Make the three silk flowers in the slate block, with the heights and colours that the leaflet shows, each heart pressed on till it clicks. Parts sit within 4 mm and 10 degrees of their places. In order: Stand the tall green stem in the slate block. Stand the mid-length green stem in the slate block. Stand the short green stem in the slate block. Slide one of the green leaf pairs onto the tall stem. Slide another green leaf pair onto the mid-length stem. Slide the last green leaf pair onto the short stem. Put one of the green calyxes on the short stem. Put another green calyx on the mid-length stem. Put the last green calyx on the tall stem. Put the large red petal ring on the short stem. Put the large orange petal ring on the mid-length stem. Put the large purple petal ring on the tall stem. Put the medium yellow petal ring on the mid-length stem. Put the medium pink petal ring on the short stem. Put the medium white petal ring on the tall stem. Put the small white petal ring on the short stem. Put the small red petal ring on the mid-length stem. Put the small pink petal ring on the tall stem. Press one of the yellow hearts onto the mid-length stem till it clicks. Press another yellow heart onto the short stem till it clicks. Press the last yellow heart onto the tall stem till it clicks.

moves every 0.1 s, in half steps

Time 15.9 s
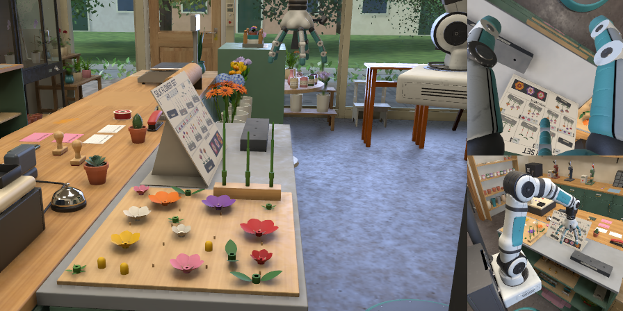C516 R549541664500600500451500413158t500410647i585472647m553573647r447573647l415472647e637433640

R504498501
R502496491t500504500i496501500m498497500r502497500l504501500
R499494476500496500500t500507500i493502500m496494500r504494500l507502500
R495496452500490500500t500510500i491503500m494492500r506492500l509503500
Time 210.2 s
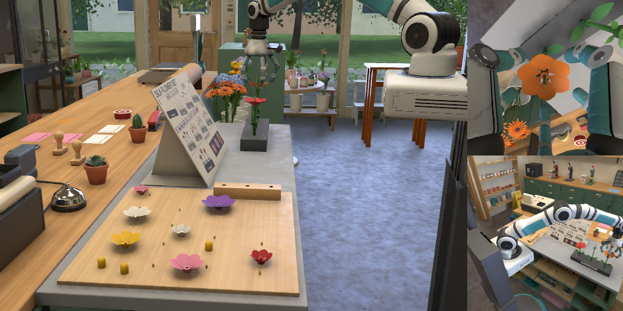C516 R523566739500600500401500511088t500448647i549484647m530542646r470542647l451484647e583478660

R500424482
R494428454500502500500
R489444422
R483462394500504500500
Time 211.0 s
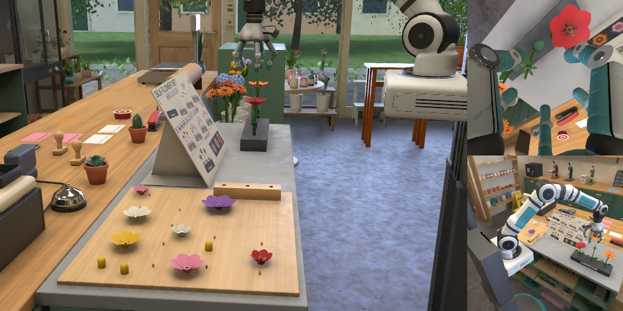C516 R517552699500600501401500516088t500448647i549484647m530542646r470542647l451484647e587452638

R481514371497506500500
R483518372499506502500
R483520372500506500500
R481522371498506499500
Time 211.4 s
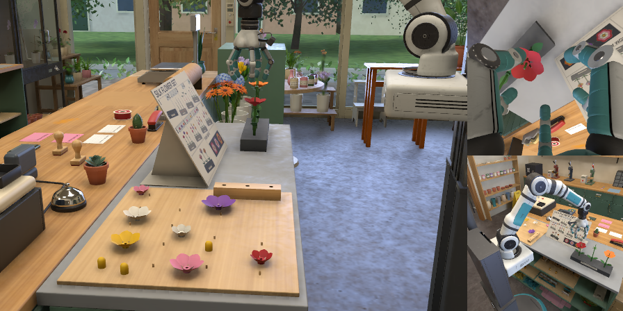C516 R512557671500600501402500521088t500448647i549484647m530542646r470542647l451484647e588445625

R480524373497506500500
R481526374499506502500
R483528375499508502500
R483530375497508500500
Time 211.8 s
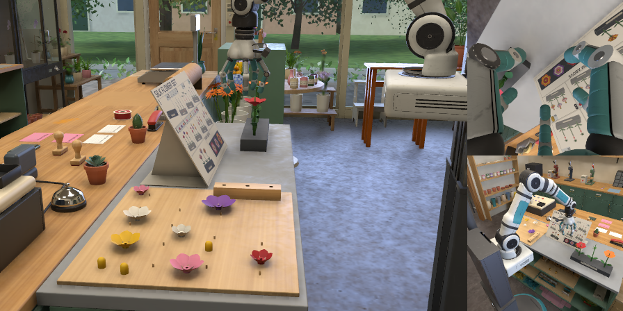C516 R507563643500600501403500526088t500448647i549484647m530542646r470542647l451484647e587443615

R482532377497506500500
R482534377500506500500
R482534377500508500500
R483534378497508500500
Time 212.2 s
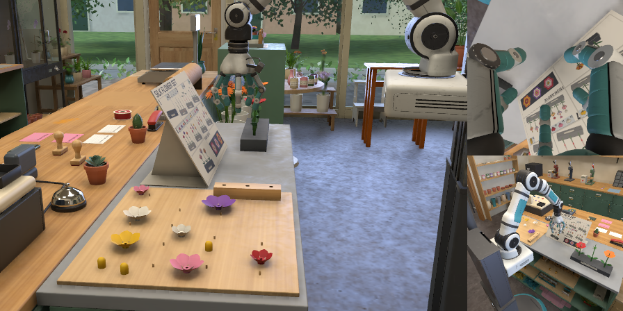C516 R503571616500600501405500531088t500448647i549484647m530542646r470542647l451484647e582444606

R483536378497506500500
R483538378499506502500
R483538378499506502500
R482540380499506502500
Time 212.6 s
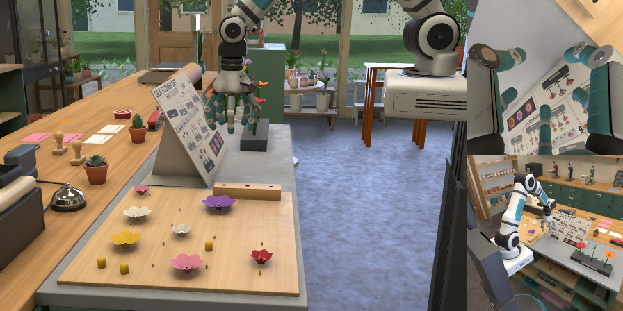C516 R499580589500600501407500536088t500448647i549484647m530542646r470542647l451484647e576448595

R481542381499506502500
R482544382497506500500
R482544382497506500500
R482546382499504502500
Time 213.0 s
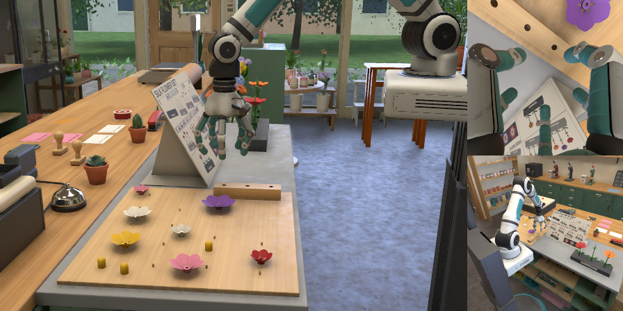C516 R494590563501600501408500540088t500448647i549484647m530542646r470542647l451484647e568457583

R484550384499504502500
R485552392
R486552406499502502500
R492544437
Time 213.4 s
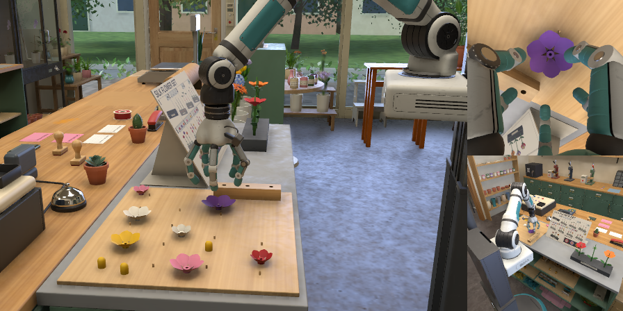C516 R491600542500600501409500542088t500448647i549484647m530542646r470542647l451484647e562469570

R497532466
R500514487
R501502498
hold
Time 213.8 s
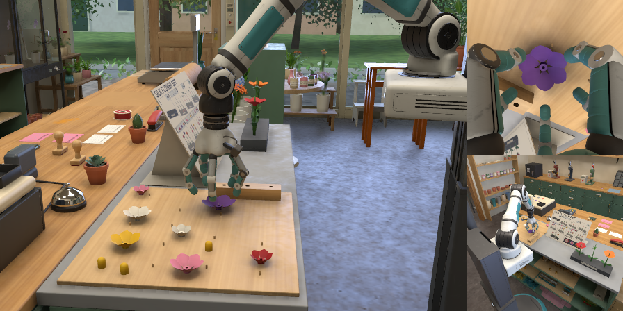C516 R490605537500600501409500542088t500448647i549484647m530542646r470542647l451484647e560473567

hold
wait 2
R502498504
R503498505
hold
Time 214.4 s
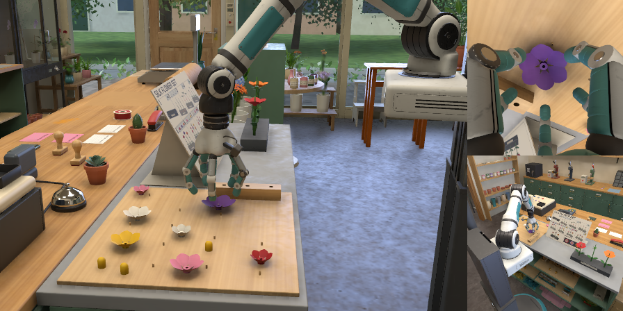C516 R490605538500600501409500542088t500448647i549484647m530542646r470542647l451484647e560473568

hold
R502498501
hold
R504500501
R507504498
R508510496500502500500
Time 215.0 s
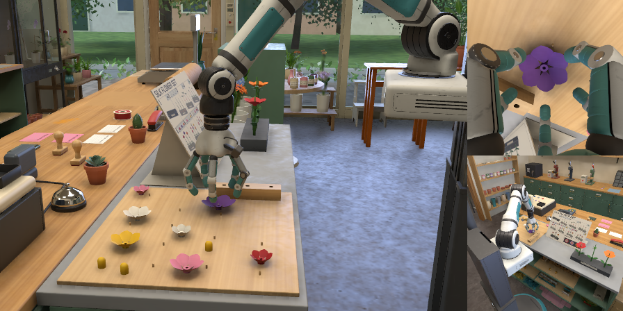C516 R491606538500600501409500542088t500448647i549484647m530542646r470542647l451484647e560474567

R507516495
R505522497
R504526498
R504528501
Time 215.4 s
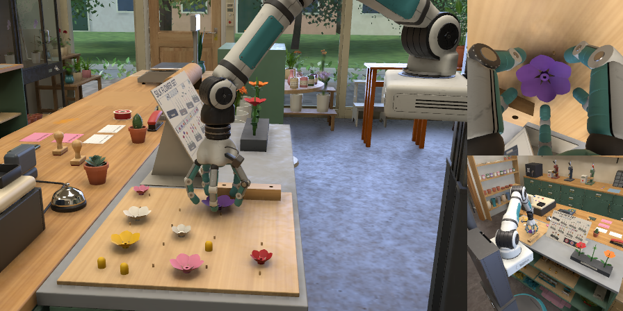C516 R491611537500600501410500543088t500448647i549484647m530542646r470542647l451484647e559477566

R502524501
R502516501
hold
hold
Rt500502500i499501500m499499500r501499500l502500500
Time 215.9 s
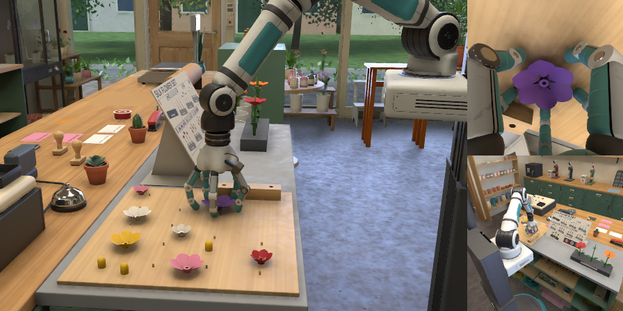C516 R491614537500600501410500543088t500448647i549484647m530542646r470542647l451484647e557479566

R504498501t500505500i495502500m497496500r503496500l505501500
Rt500505500
Rt500505500m497496500r503496500l505502500
R503498503t500504500i495501500m497496500r503496500l505502500
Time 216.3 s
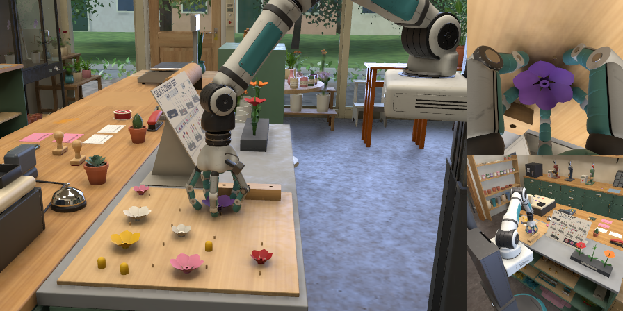C516 R491614537500600500410500543077t500454647i546485647m528538647r472538647l455486647e558479565

Rt500501500i499500500m499499500r501499500l502501500
Rt500505499i493502499m496495499r504495499l507502499
Rt500506499i492502499m496494499r504494499l507502498
hold
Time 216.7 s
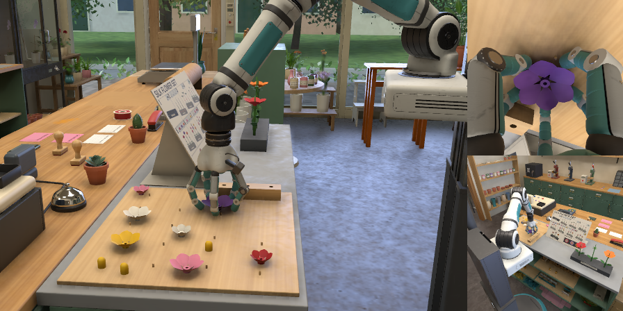C516 R491615537500600501410500543065t500459646i540487646m524533646r476533646l462488646e557479566

R502494501t500498500i500500501m501501500r499501500l497499500
R502490501m502503501
R503482503
R504476501
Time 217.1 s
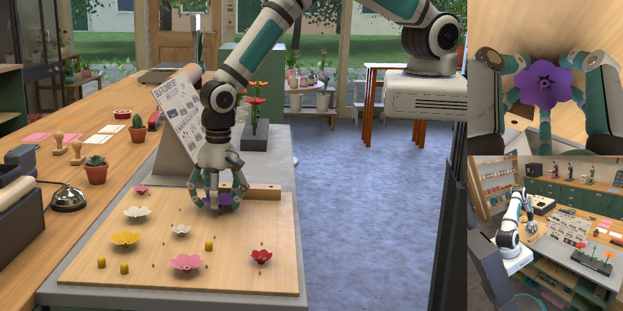C516 R492612537500600501410500543070t500457646i541487647m525534647r475535646l459487646e558478566

R503470500
R502466501
R502468501
R503476503
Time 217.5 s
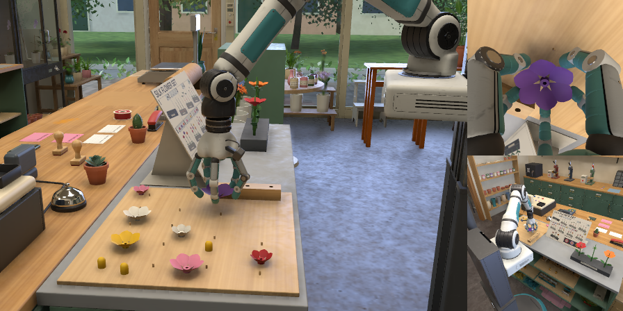C516 R492606537500600501410500543070t500456646i541487647m525535647r475535646l458486646e560474567

R502486501
R502494501
hold
hold
R506482515
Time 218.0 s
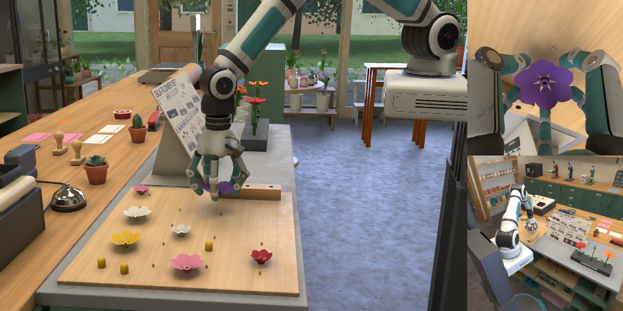C516 R491605537500600501410500543070t500456646i541487647m525535647r475535646l458486646e560473567

R509464533499498502500
R509450564
R515446592498496499500
R518446610
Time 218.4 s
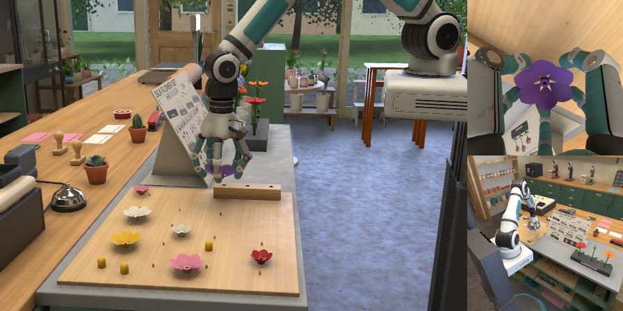C516 R493596549500600500409500541070t500456646i541487647m525535647r475535646l458486646e564464575

R519448619501494498500
R520450622503494500500
R520452622500494500500
R520454622500492500500
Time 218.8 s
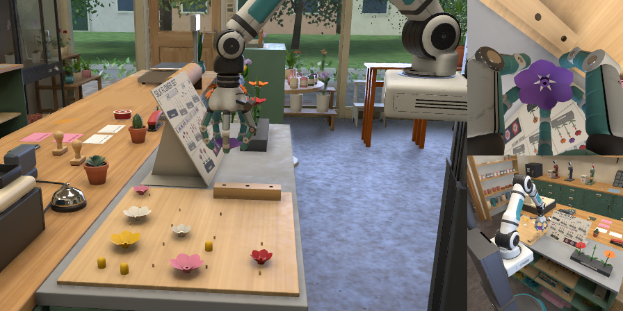C516 R497585575500600499407500537070t500456646i541487647m525535647r475535646l458486646e571453588

R520456622501492498500
R521458623503492500500
R520458624503492500500
R520458624501490498500
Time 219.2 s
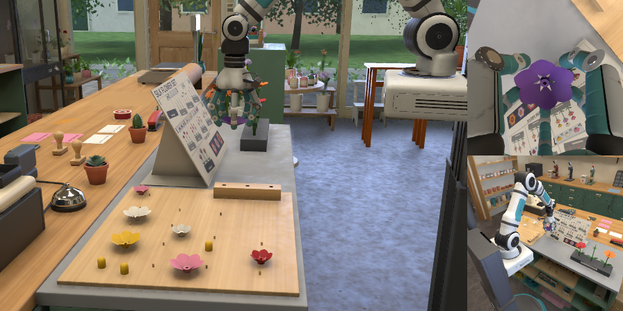C516 R501576602499600500405500531070t500456646i541487647m525535647r475535646l458486646e578446599

R520460624501490498500
R520460624502492501500
R520460624502492501500
R520460624501490498500
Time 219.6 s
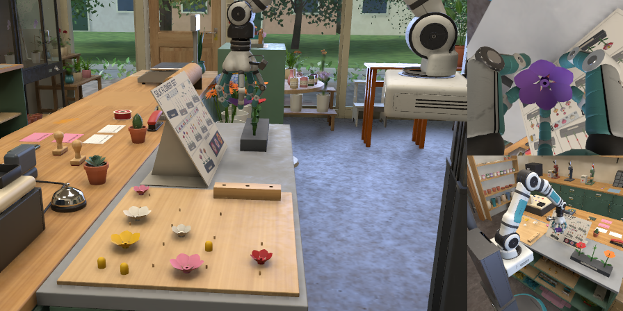C516 R505568629499600499403499524070t500456646i541487647m525535647r475535646l458486646e584443609

R520462624501490498500
R519464626501492498500
R520464624503492500500
R520466624502492501500
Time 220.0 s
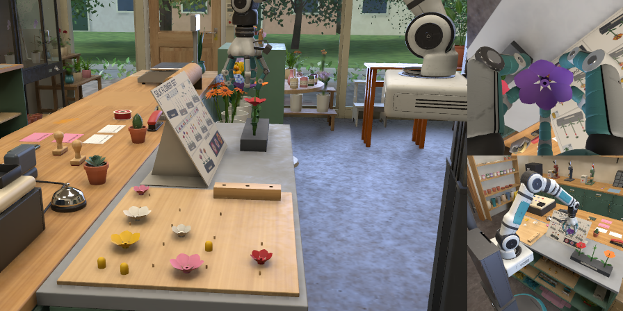C516 R509560656500600500402500518070t500456646i541487647m525535647r475535646l458486646e587444618

R520466624500492500500
R520466624501492498500
R520466624503494500500
R520468624502494501500
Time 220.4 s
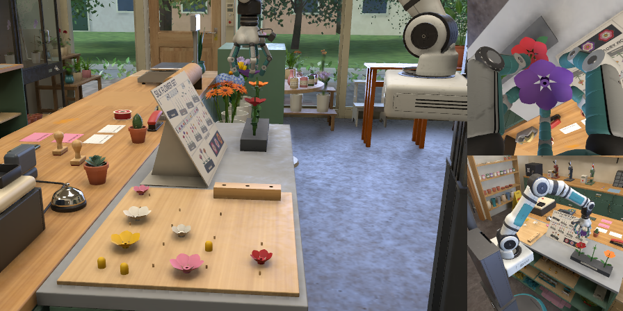C516 R513553683500600500401500512070t500456646i541487647m525535647r475535646l458486646e588447629

R521470623500494500500
R519474619
R517478606503498500500
R512488577503498500500
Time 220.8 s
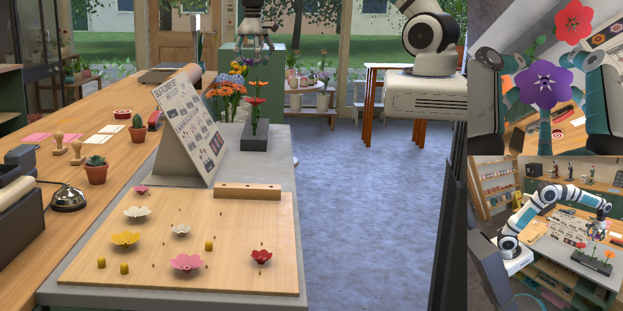C516 R517548709500600499400500509070t500456646i541487647m525535647r475535646l458486646e586455641

R509496546502498501500
R506500521
hold
hold
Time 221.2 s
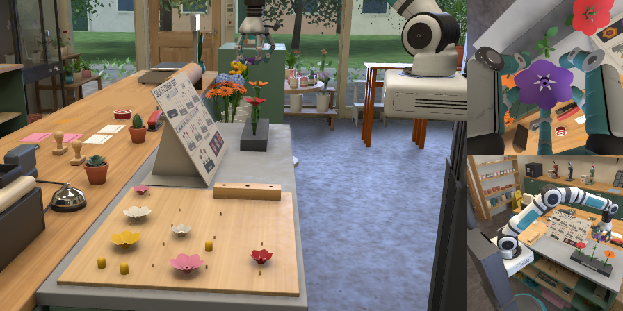C516 R518547715500600500400500508070t500456646i541487647m525535647r475535646l458486646e586457644

hold
hold
hold
R501498496
R502500494
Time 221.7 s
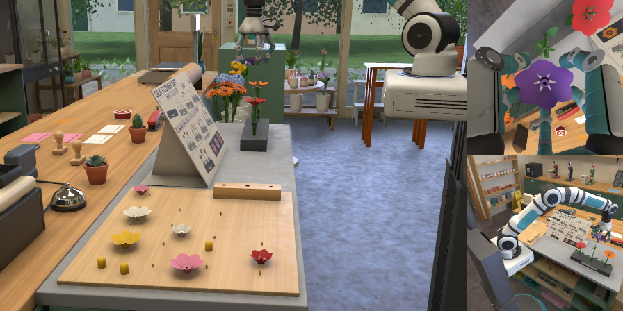C516 R517547715500600500400500508070t500456646i541487647m525535647r475535646l458486646e586457644

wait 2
R501496498
hold
R504502495
R509508492
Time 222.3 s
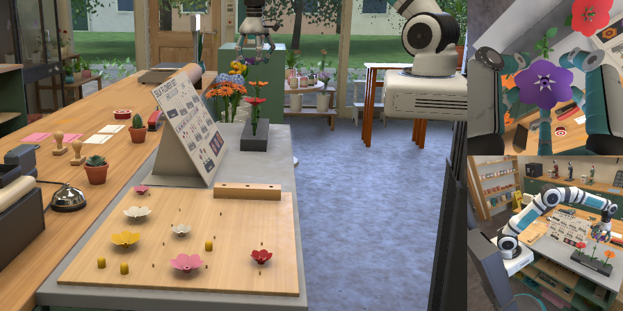C516 R518548714500600500400500508070t500456646i541487647m525535647r475535646l458486646e586457644

R513514487
R516518487
R514524489
R510528490
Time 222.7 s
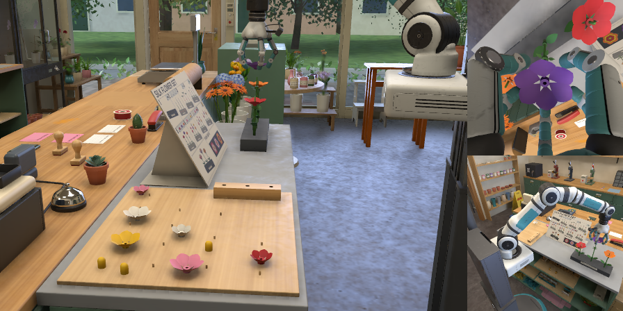C516 R520552712500600500400500508070t500456646i541487647m525535647r475535646l458486646e587455643

R508526494
R504520495
R504516498
R501514498
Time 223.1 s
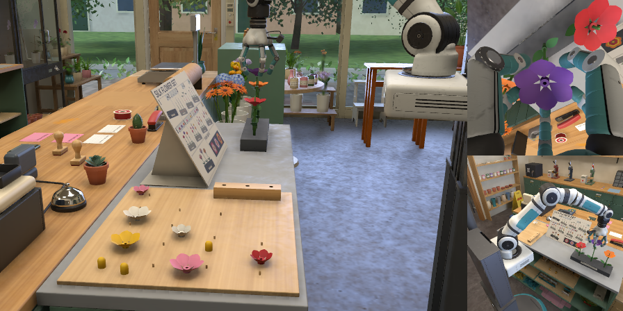C516 R521557711500600500400500508070t500456646i541487647m525535647r475535646l458486646e587456643

R501514498
R501518498
R503522500
R503524500
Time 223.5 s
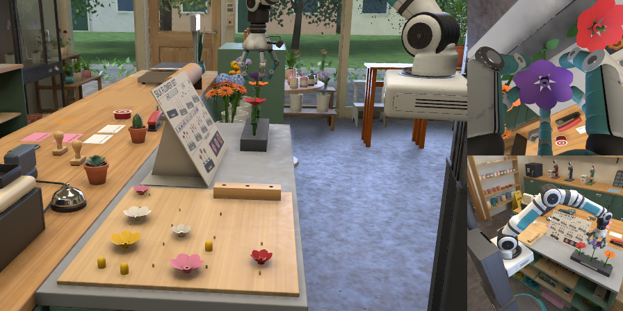C516 R521562711500600500400500508070t500456646i541487647m525535647r475535646l458486646e586458644

R501522498
R501518498
R501510498
hold
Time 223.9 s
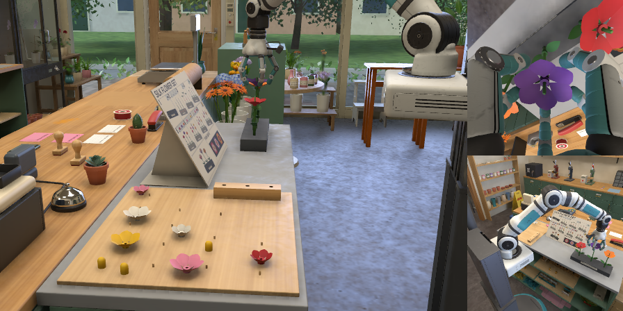C516 R521566712500600500400500508070t500456646i541487647m525535647r475535646l458486646e585459645

hold
hold
Rt500496500i504499499m503504500r497503500l497499500
Rt500493500i508498499m505506500r495506500l493498500
Rt500492501i508497500m505507500r495507501l493498501
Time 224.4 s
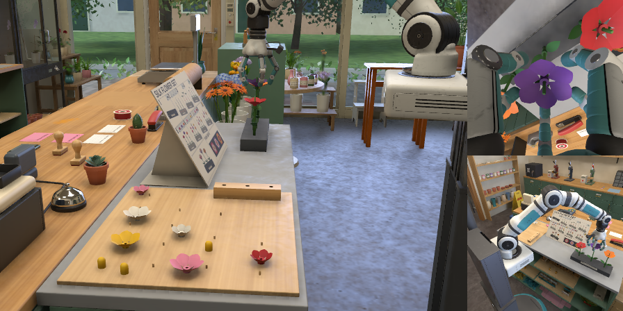C516 R521566712500600500400500508080t500452646i545486646m528539647r472538646l455485646e585459645

hold
Rl497499500
Rt500499500
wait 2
R504480498
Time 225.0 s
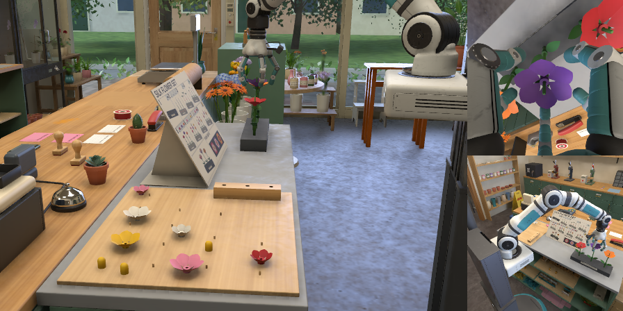C516 R521566712500600500400500508088t500448647i549484647m530542647r469542647l451484647e585459645

R503458497
R501444496
R498444490
R488454470500498500500
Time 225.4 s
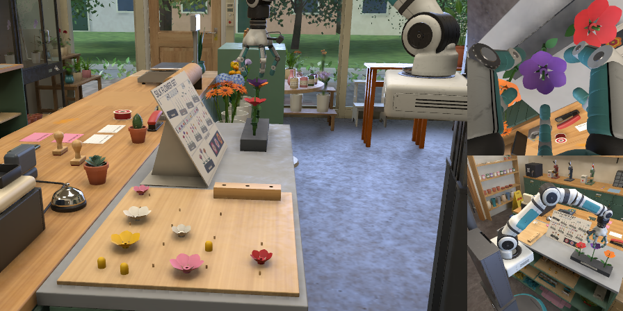C516 R521556711500600500400500508088t500448647i549484647m530542647r469542647l450484646e587455643

R475472446500496500500
R462492417500494500500
R454508398500492500500
R449520392500490500500
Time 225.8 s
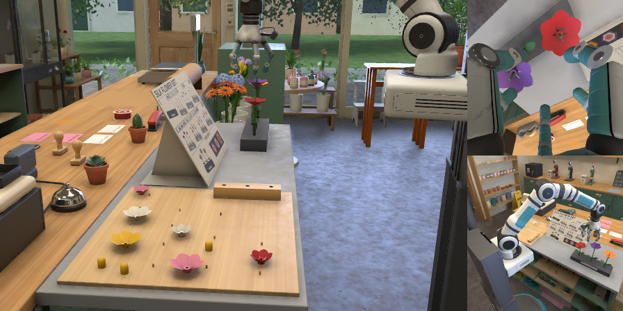C516 R513554695500600500400500504088t500448647i549484647m530542647r469542647l450484646e586451635

R449528392498490499500
R453532400498492499500
R460532413499494502500
R472526436499496502500
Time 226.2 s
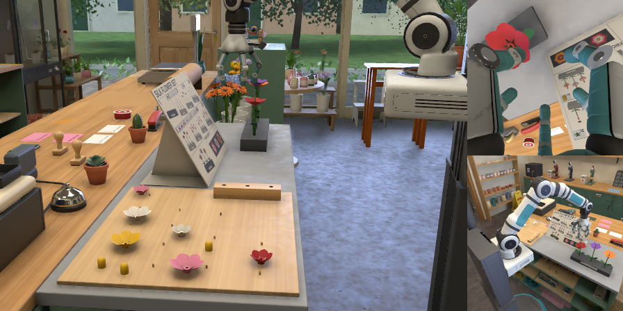C516 R502561673500600500400500497088t500448647i549484647m530542647r469542647l450484646e580451627

R485518462
R495510483
R501502496
hold
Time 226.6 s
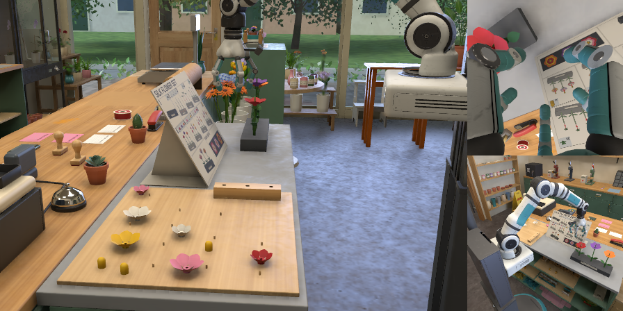C516 R499563668500600500400500497088t500448647i549484647m530542647r469542647l450484646e579452625

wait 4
R503498503
hold
hold
hold
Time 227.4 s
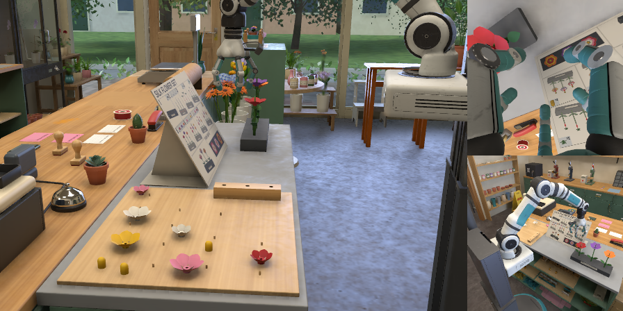C516 R499563668500600500400500497088t500448647i549484647m530542647r469542647l450484646e579452626

B500501500
B498507499
B496515498
B494524497
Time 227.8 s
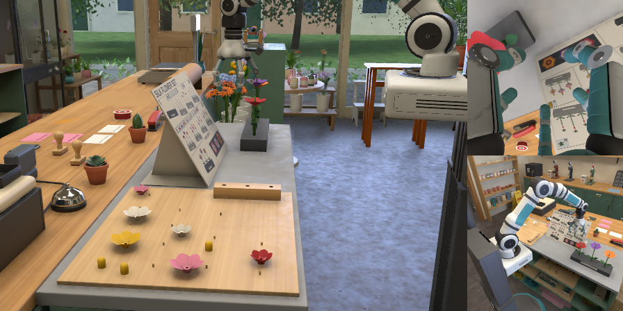C516 R500564666500600499400500497088t500448647i549484647m530542647r469542647l450484646e579452623

B492531496
B490538494
B488544494
B487550493
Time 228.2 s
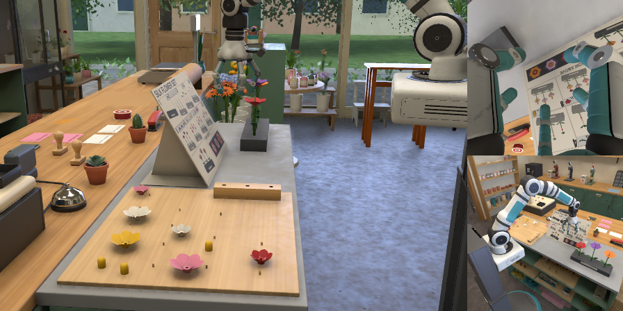C516 R501563649500600499400500499088t500448647i549484647m530542647r469542647l450484646e579452607

B486554493
B485556492
B485558492
B485559492
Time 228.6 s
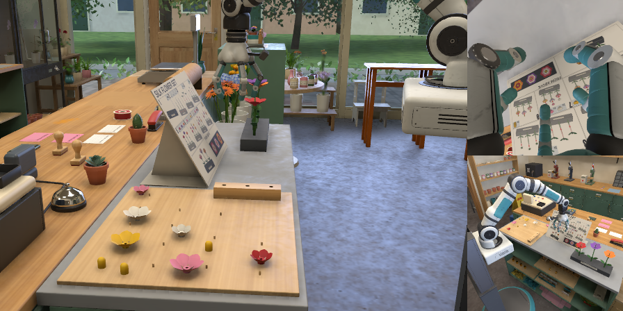C516 R502563627500600500400500501088t500448647i549484647m530542647r469542647l450484646e579452584

B485558492
B485557492
B486554493
B487550493
